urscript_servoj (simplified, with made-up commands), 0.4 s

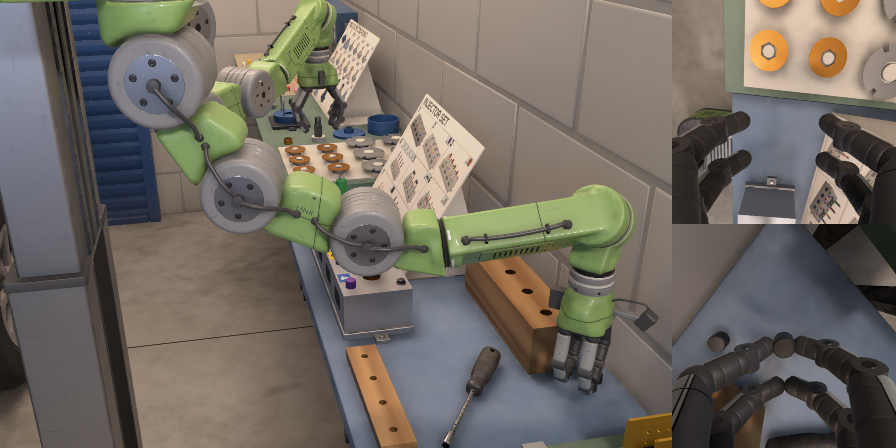R joints 11 31 24 44 138 122 -98, 626 -301 45, 1 0 -100, -71 -71 0, 13, tips 19 -14 146, 18 15 147, -18 7 144, -18 -7 144. L joints 50 7 74 37 106 164 -119, 390 567 199, 0 0 -100, 100 9 0, 55, tips 18 36 147, 18 -36 146, -18 -36 147, -18 37 146. Torso joints 711. Base. Camera 131 -1096 682, 16 90 -41, 98 -18 -2
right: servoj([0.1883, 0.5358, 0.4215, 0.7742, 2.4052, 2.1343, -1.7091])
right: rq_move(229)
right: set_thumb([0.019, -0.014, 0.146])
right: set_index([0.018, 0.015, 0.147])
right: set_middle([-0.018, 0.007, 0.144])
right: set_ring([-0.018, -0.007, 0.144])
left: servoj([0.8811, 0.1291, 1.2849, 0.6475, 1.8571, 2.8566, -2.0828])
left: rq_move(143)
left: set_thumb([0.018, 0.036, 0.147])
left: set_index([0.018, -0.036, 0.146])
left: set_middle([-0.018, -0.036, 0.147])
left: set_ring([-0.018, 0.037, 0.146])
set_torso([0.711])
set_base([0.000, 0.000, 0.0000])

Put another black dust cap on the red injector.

right: servoj([0.1018, 0.3478, 0.7675, 0.8335, 2.1314, 2.5334, -1.8963])
right: rq_move(255)
right: set_thumb([0.019, -0.008, 0.144])
right: set_index([0.018, 0.006, 0.144])
right: set_middle([-0.018, 0.006, 0.144])
right: set_ring([-0.018, -0.006, 0.144])
left: servoj([0.8804, 0.1299, 1.2835, 0.6480, 1.8573, 2.8563, -2.0819])
left: set_thumb([0.018, 0.036, 0.146])
left: set_ring([-0.018, 0.036, 0.147])
